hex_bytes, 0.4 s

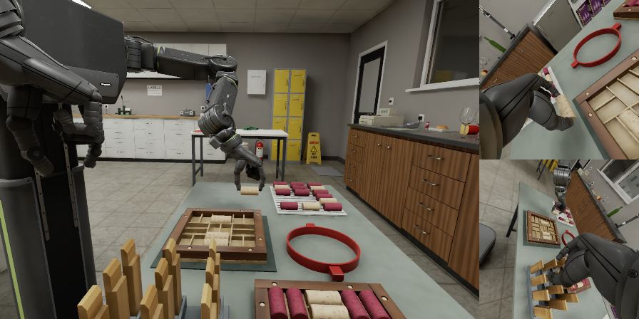R -182 59 254, 0 100 0, 64 0 77, 15, tips 12 20 104, 13 60 105, 5 36 62, -9 34 55, -18 32 50. L 32 213 638, 0 100 0, -100 0 2, 29, tips 13 -10 104, 13 -67 105, 6 -37 53, -8 -34 48, -18 -33 44. Base. Camera 301, 0 21 98, 100 -2 0

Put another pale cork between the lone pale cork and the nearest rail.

7FF7FC801800800800CEF8008008008008008008008008008008008008008008009A0A788CF800800800D3480D7FE8018008008008008008008027EA7EC7FC7F4802800800800
